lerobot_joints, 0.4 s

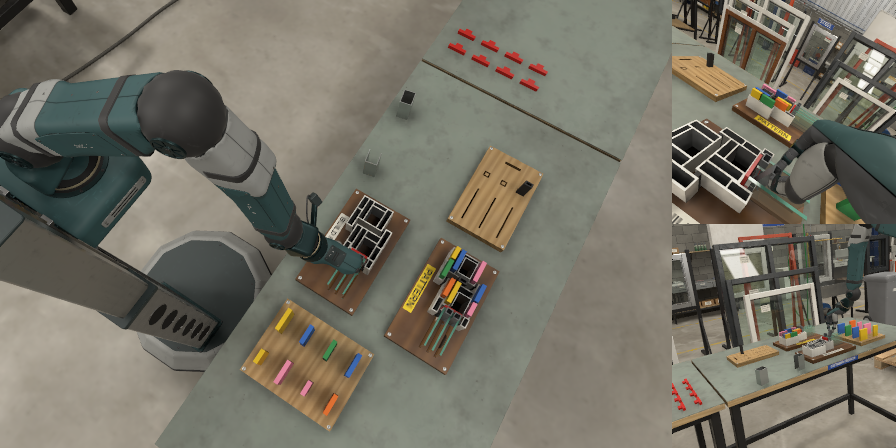R joints 72 55 117 -31 22, 241 -485 964, 24 -1 -97, 0 -100 1, 3, tips 16 34 124, 16 58 125, 7 45 63. Torso joints 862. Base. Camera -10 -587 1960, 29 16 -94, 53 -85 2
{"j1.pos": 72.5, "j2.pos": 55.3, "j3.pos": 116.5, "j4.pos": -31.5, "j5.pos": 22.1, "grip.pos": 3, "thumb_x.pos": 15.6, "thumb_y.pos": 33.7, "thumb_z.pos": 123.7, "index_x.pos": 15.7, "index_y.pos": 58.5, "index_z.pos": 125.3, "middle_x.pos": 6.8, "middle_y.pos": 45.0, "middle_z.pos": 62.9, "t1.pos": 861.5, "forward.pos": 0.0, "left.pos": 0.0, "turn_left.pos": 0.0}

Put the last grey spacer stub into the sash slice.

{"j1.pos": 72.5, "j2.pos": 56.4, "j3.pos": 115.9, "j4.pos": -31.9, "j5.pos": 22.1, "grip.pos": 0, "thumb_x.pos": 16.6, "thumb_y.pos": 46.9, "thumb_z.pos": 119.6, "index_x.pos": 18.3, "index_y.pos": 44.3, "index_z.pos": 119.8, "middle_x.pos": 6.8, "middle_y.pos": 45.1, "middle_z.pos": 63.0, "t1.pos": 861.5, "forward.pos": -0.1, "left.pos": 0.0, "turn_left.pos": 0.0}
